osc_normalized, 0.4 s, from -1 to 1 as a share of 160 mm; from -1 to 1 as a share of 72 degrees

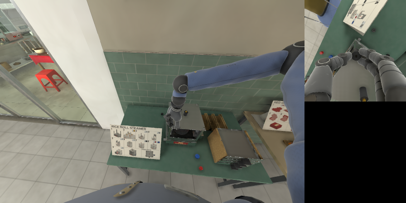R 556 -102 317, -1 1 -100, 86 51 0, 16, tips 0 -20 176, 15 19 177, -15 18 177. Base. Camera 138 2 977, 70 7 -71, 10 -100 0

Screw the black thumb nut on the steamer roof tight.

[0.007, 0.006, 0.002, -0.002, -0.004, 0.218, 0.67, 0.000, -0.070, 0.012, 0.000, 0.060, 0.008, 0.000, 0.068, 0.011, 0.000, 0.000, 0.000]
